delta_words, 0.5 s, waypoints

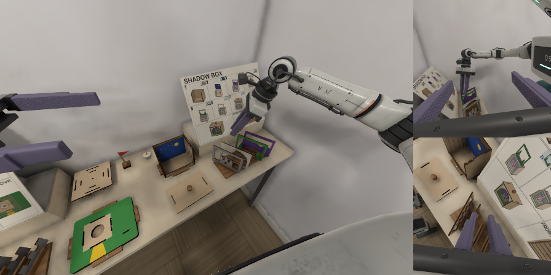R 111 367 420, -36 93 10, 22 -2 98, 24. L -203 130 175, 96 7 27, 28 -2 -96, 128. Base. Camera 557, 0 70 72, 100 0 0

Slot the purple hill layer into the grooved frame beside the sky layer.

R right 139 down 43 away 37 cw 19 tipleft 2 L right 0 tipaway 0
